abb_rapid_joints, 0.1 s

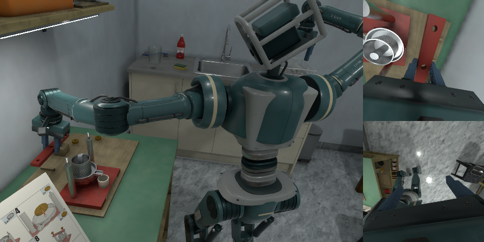R joints 7 134 28 108 -36 101 -147, 292 -296 1291, 0 0 -100, 0 -100 0, 110. L joints 78 116 -90 81 -89 73 -55, 173 743 975, 6 17 -98, 34 92 18, 32. Torso joints 426. Base. Camera -639 503 1533, 84 -26 -49, -25 -97 8
T_ROB_R: MoveAbsJ [6.8,134.3,27.6,108.2,-35.9,101.4,-147.1], vmax, fine, tool0;
T_ROB_R: g_MoveTo 110.0;
T_ROB_L: MoveAbsJ [78.5,116.2,-89.7,80.5,-89.3,72.6,-54.9], vmax, fine, tool0;
T_ROB_L: g_MoveTo 31.6;
Set_torso [425.6];
Set_base [0.0,0.0,0.0];

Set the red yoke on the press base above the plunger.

T_ROB_R: MoveAbsJ [6.9,134.1,27.5,108.1,-36.0,101.4,-147.2], vmax, fine, tool0;
T_ROB_L: MoveAbsJ [77.0,123.8,-82.3,92.7,-89.2,79.0,-50.2], vmax, fine, tool0;
T_ROB_L: g_MoveTo 19.8;
Set_base [-0.1,0.0,0.0];
